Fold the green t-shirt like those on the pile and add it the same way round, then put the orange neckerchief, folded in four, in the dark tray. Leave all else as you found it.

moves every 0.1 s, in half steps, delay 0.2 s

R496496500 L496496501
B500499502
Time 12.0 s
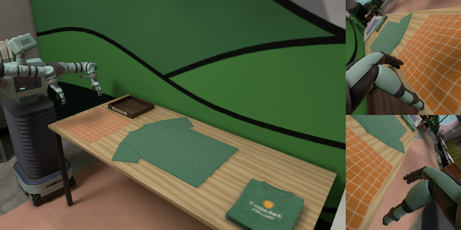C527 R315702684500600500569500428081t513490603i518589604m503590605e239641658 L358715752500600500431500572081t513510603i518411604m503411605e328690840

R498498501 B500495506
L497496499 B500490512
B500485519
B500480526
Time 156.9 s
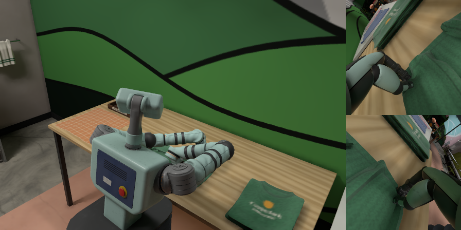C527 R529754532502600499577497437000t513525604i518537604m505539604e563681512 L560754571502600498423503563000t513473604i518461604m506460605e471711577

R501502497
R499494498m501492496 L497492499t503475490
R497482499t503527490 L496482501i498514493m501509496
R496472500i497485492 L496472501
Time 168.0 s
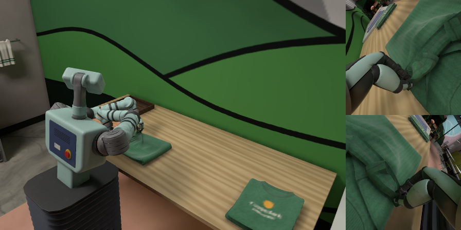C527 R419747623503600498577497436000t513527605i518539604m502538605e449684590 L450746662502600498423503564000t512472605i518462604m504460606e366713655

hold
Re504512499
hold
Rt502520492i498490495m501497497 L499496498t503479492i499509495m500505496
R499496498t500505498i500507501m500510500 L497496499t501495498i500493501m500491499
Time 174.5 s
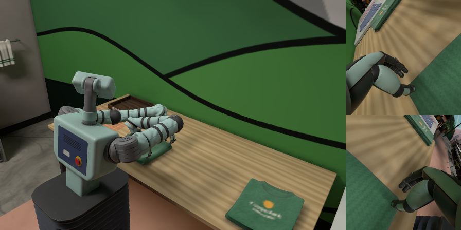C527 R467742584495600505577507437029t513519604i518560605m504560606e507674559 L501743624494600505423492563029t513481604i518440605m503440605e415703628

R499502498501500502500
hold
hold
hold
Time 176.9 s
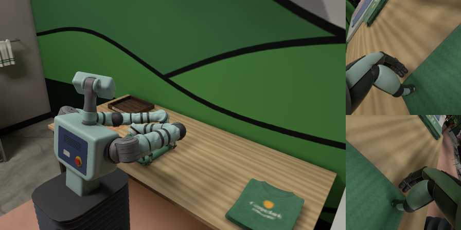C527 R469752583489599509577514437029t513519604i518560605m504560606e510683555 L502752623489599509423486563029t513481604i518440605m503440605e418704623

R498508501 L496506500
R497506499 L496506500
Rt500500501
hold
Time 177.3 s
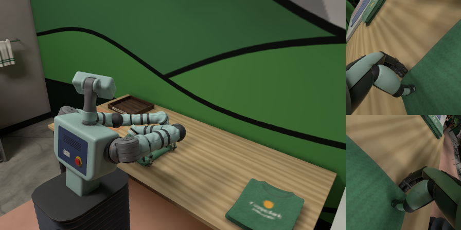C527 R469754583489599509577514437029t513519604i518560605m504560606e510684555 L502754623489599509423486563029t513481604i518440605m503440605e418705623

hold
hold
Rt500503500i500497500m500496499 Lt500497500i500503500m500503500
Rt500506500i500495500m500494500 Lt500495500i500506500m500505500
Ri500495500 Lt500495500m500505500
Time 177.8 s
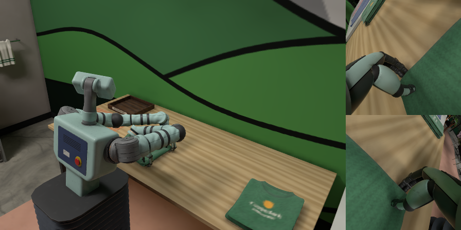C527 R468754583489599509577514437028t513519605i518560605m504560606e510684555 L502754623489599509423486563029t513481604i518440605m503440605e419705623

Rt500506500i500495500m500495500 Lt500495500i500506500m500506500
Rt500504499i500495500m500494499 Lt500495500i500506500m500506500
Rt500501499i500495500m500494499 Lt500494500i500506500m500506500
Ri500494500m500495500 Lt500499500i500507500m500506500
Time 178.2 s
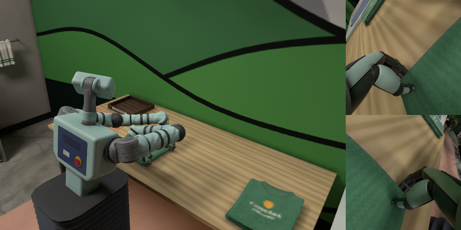C527 R468754583489599509577514437019t513522605i518554605m504553606e510684555 L501754623489599509423486563020t512479605i518446606m503447606e419705623

Ri500494500m500495500 Li500507499m500506499
Ri500494500m500495500 Li500508499m500506499
Ri500493500m500494500 Li500507499m500506499
Ri500493499m500494500 Lt500497499i500506499m500505500
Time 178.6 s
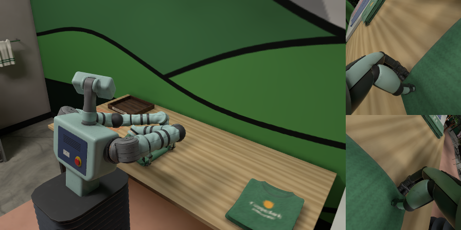C527 R468754583489599509577514437015t513520605i518548606m504547606e510684555 L502754623489599509423486563014t513481605i518454606m503454605e419705623

Ri500492498m500493499 Li500506498m500506500
Rm500493499 Li500506498m500506499
Rt500513497i499492497m500495497 Lt501485497i499507497m501504497
Rt501524493i498487494m500493495 Lt502475493i498512495m501506496
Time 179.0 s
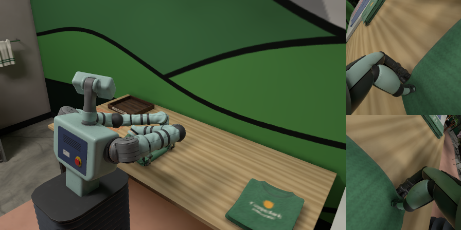C527 R469754583489599509577514437011t513519605i519542605m504542606e510684555 L502754623489599509423486563011t513482605i518458605m503458606e419705623

Rt503532489i497482491m501490494 Lt503467488i498517491m501508494
Ri498483491m501491495 Li498516492
Lm501508495
Rt503529489i498482490m503490495 Lt503473489i498517491m501509496
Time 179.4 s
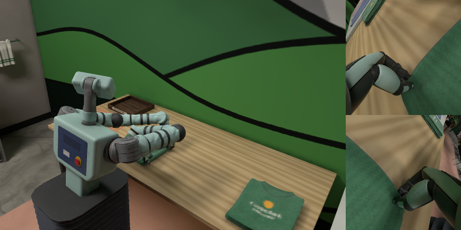C527 R468754583489599509577514437003t513524604i517540605m502540605e510684555 L501754623489599509423486563003t513475604i517460605m503459605e419705623

Lt503473489i498518491
Ri497481490m503489495
Rt503529488 Lt502472489m498510495
Rm503488494 Li497518490
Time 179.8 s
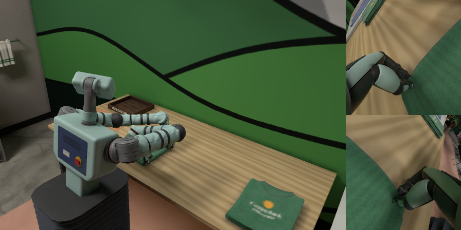C527 R468754583489599509577514437003t513525604i518540605m502541606e510684555 L502754623489599509423486563002t513474604i518461605m507460605e419705623

Rt503530488
Rm502488493 Lt503471488m500511494
R498498501 L496498501t503470488
R498492501499500498500 L494492502
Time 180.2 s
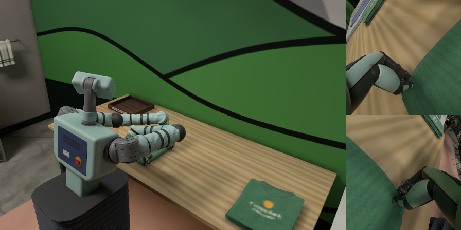C527 R468754583489599509577514437003t513525605i518539605m502540607e510684555 L502754623489599509423486563001t513474605i518461605m504460606e419705623

R496482501499500496500 L494482502497500499500
R496474501497500497500 L494474502497500497500t503470487
R494468500497500497500 L494468500498500494500
R494464500499500496500 L494464500499500496500
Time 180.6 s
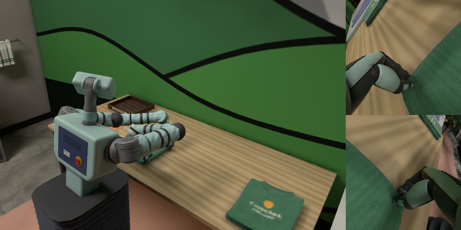C527 R468751583491599508577512437002t513525605i518539604m504540607e509682556 L501751624490599508423488563001t513474605i518460605m504460606e417705624

R494462500497500497500 L494460500497500497500
R494460502497500497500 L493458503497500497500
R493460503496500495500e492476507 L493458503497500497500
R493460503496500495500 L493458503497500497500
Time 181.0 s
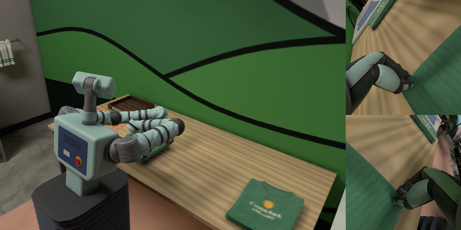C527 R468744584493600506577510437002t513525605i518539605m504540607e508677557 L500744624493600506423491563001t513474605i518460605m504460606e416703627

R493460503 L491460504497500497500
R493462503497500497500 L493462503497500497500
R493464505 L493464503499500496500
R493468505499500496500 L493466503
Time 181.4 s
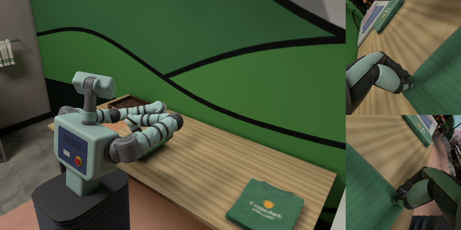C527 R466734585496600504577506437002t513525605i518539605m504540607e506669559 L499734625496600504423494563001t513474605i518460605m504460606e414700630

R494472502 L493470503497500499500
R494476500497500499500 L494476502
R496482500 L496482500499500498500
R497490499 L496490500
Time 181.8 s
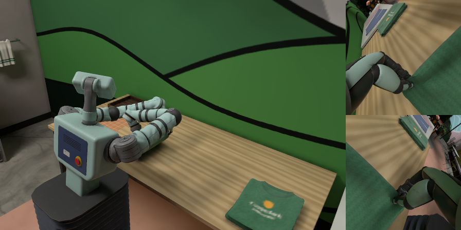C527 R465729586497600503577504437002t513525605i518539605m504540607e504665560 L498729626497600502423496563001t513474605i518460605m504460606e412699632

hold
hold
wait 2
R499488498 L497486499
R497476499499498498500 L494474500499498498500
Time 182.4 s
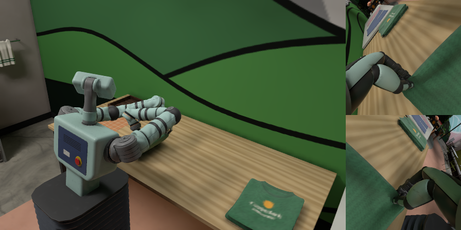C527 R465727586497600502577503437002t513525605i518539605m504540607e503663560 L498728626498600502423497563001t513474605i518460605m504460606e412698633

R497470499 L492470501
R498468501499496498500 L493468503497496499500
R498464501499496498500 L493464505497496499500
R497462499499496498500 L491460505499496498500
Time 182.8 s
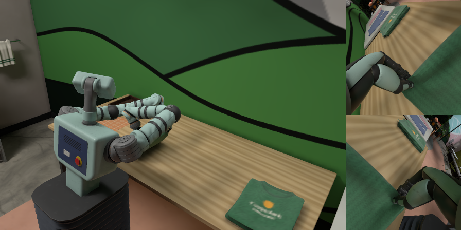C527 R465724586498600501578503437002t513525605i518539605m504540607e503660560 L497724627498600502422497563001t513474605i518460605m504460606e411697634

R499460498499494496500 L491458504499494498500
R500458500497494497500e492470495 L490458506497494499500
R500456500497494499500 L490456506497494499500
R500454500499492496500 L490454506499492496500
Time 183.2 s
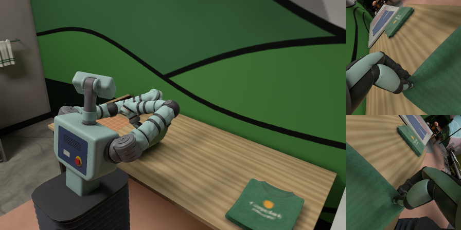C527 R465715586500600500581500441002t514525605i518539605m504540607e500650559 L495715628500600500419499559001t513474605i518460605m504460606e409692637

R502454499499492496500 L488454507499492496500
R502454499499492496500e485448482 L487452510499490496500
R502452499499490496500e482448481 L488452509499490496500
R503452501497488497500e484454481 L487452510497490497500
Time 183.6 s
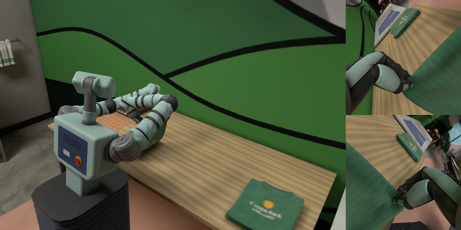C527 R465706587502600499584498445002t514525605i518540605m504540607e498644557 L493706630502600499416502555001t513474605i518460605m504460606e407689639

R504452500497488497500 L487452510497488497500
R506452500498488494500 L485452510499488496500
R506454500498488494500 L485452510499488496500
R506454500499486496500 L485454510499486496500
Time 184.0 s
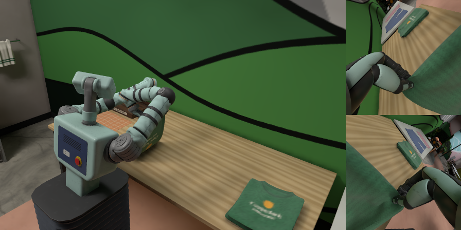C527 R466695587505600497588495454002t514525605i518540605m504540607e493630551 L491695633505600497412505546001t513474605i518460605m504460606e403683642

R509456501499486496500 L485456510499486496500
R509458501498484494500 L485456510499486496500
R511458500500482494500 L483458511498484494500
R513458499500482494500 L481458512498482494500
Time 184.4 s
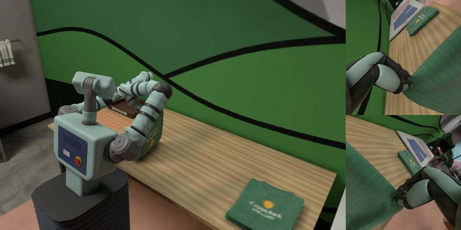C527 R469685588508600496593491463002t514525605i518540605m504540607e489622546 L487685636508600497407509537001t513474605i518461605m504460606e399678645

R515460501498480494500 L479458512499480496500
R516460502498478494500 L478460511500478496500
R519460504500478494500 L478462511500476494500
R521462505500476494500 L478462511498476494500
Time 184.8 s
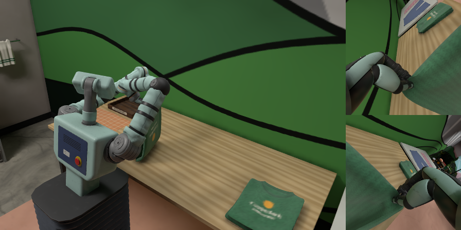C527 R471678589512599497596487476002t515525605i518540605m504540606e488617541 L484678639512599497404512525001t512474605i518461605m504460606e395675646

R524464506500476494500 L478462511498476494500
R524464508500474494500 L478464511500474496500
R525466510502474495500e524502478 L478466509502474495500
R525468510502474495500e529506480 L477466507502474493500
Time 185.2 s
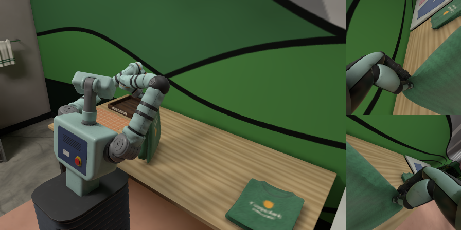C527 R476670590517599498598483494002t515525605i518540605m504540606e488613534 L479670642517599498402517506001t512474605i518461605m504459606e389671649

R525470510502472493500e522504479 L479470506500474494500t504470487
R524472512502472493500 L478472504500474496500
R525472514502474493500 L478472504502474495500
R525474514502476493500 L480474503502474495500
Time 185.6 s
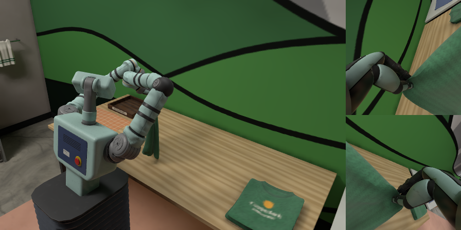C527 R483662594521598504596478517002t516525605i518540605m504539606e493613526 L474663645521598503404522483001t511474605i518461604m504459607e382666650

R523478515502476495500 L482478503502476495500
R524480517504476494500 L484478502502478495500
R524480517504478494500 L486480501502478495500
R524482517504478494500 L487480501502476495500
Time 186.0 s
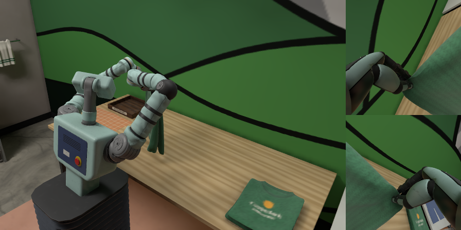C527 R489657598524597509590474535001t516526605i518540605m504539606e498614522 L470658647524596509410526466001t511474605i518461604m504459607e378661650

R522482519504478494500 L487482499502478495500
R522484519504478494500 L489482498504478494500
R521484520504478494500 L489484500504478494500
R521486520504480494500 L491486499505480496500
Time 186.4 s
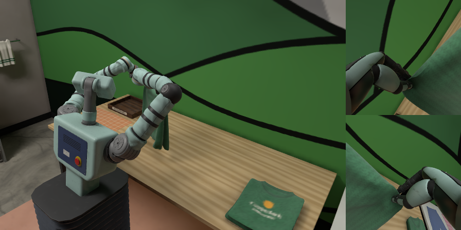C527 R494654602526595515583470547001t516526605i518540605m504539606e501616520 L468655647526595515417530453001t511474605i518461604m504459607e376658650

R521486520504480494500 L493486498503482497500
R521488520505480496500 L493486498503482497500
R518488519505482496500 L493486498505482496500
R516490519505484496500 L493488498505482496500
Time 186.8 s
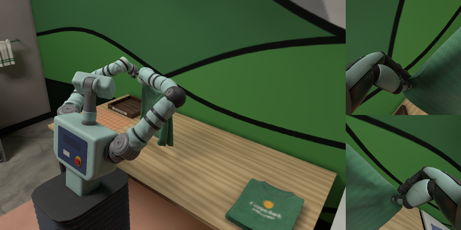C527 R499652608528594521573465559001t517526605i518541605m504539606e506620518 L466652648527594522427535441001t510473605i518461604m504459607e375654649

R515490518505484496500 L495490498505484496500
R515492516505484496500 L497492497503486497500
R513492516505486496500 L497492497503486497500
R512492515504488499500 L497492497503488497500
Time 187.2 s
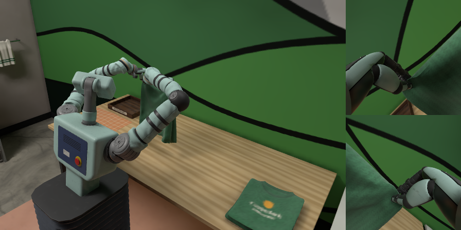C527 R503650613527592528562461568001t517526605i518541605m504538606e510624517 L465650648527592529438539432001t510473605i518461604m504459607e376649647

R510494513504488499500 L497494497504488499500
R508494510504490499500 L497494497504490499500
R504496505
L499496498500498500500
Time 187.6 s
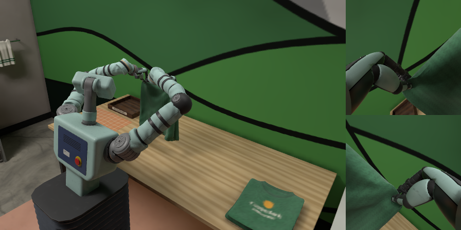C527 R506649617526591533556458572001t517526605i518541605m504538606e512626517 L465649649525591533444542428000t510473605i518462604m504459607e377647646

L497498499
hold
hold
hold
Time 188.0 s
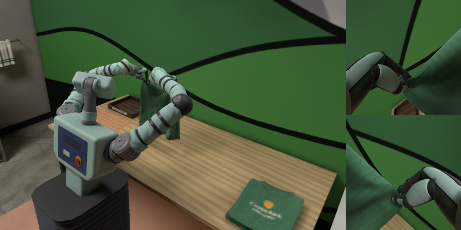C527 R506649618525591534554458573001t517526605i518541605m504538606e512627517 L465649649525591534446542427000t510473605i518462604m504459607e378647646

hold
R499496496
hold
R497496497
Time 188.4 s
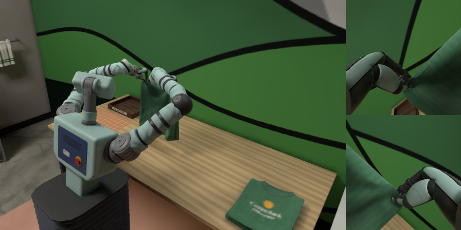C527 R506649618525591534554458573001t517526605i518541605m504538606e512627517 L465649649525591534446542427000t510473605i518462604m504459607e378647646

hold
hold
hold
hold
